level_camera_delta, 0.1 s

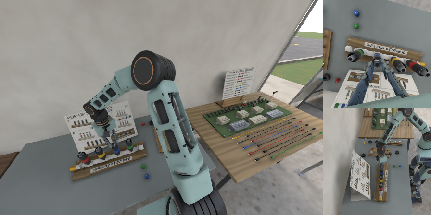R -298 576 382, 0 100 0, -67 0 -74, 27. Base. Camera 754, 0 62 78, 100 0 0

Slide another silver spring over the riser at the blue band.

R500508500500500500494 B500500500
